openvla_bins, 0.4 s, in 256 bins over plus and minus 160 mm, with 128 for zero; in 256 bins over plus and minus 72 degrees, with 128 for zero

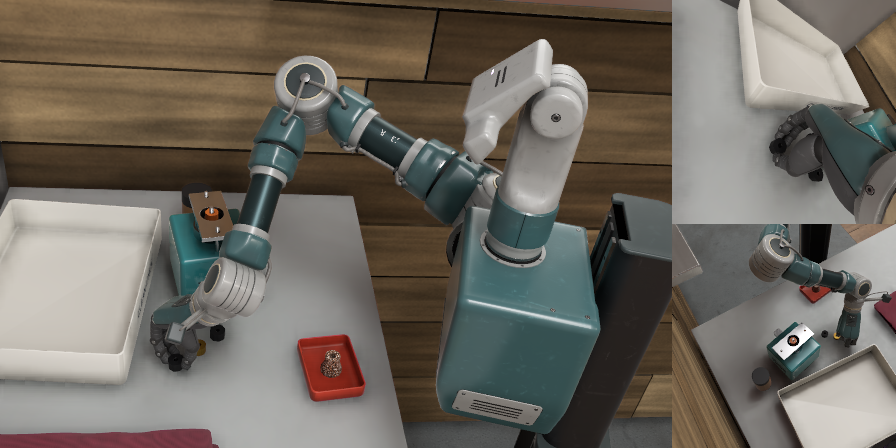R -256 214 1242, -8 81 58, -83 -38 41, 16, tips 14 29 124, 25 62 126, 6 59 124, -10 40 60, -21 40 54. Base. Camera 953, 11 -80 -59

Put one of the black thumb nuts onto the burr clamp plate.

131 101 114 128 127 127 4 129 130 128 128 127 128 128 128 128 128 129 127 128 129 127 128 128 128
